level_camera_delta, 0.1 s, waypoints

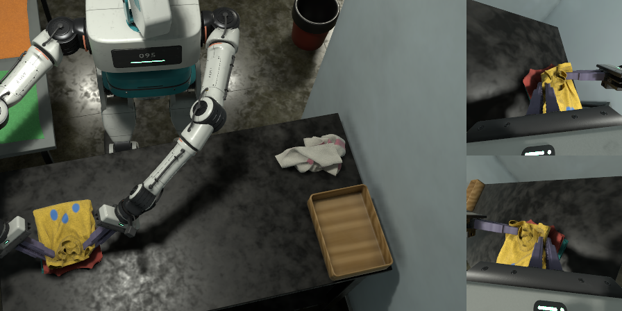R -421 1810 505, 64 75 -15, -72 53 -44, 8. L -304 1810 536, -64 67 -37, -72 -70 -1, 7. Base. Camera 1882, 7 90 43, 100 -7 0

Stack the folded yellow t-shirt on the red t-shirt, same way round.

R498509497503500502498 L504511498507500501497 B500500500
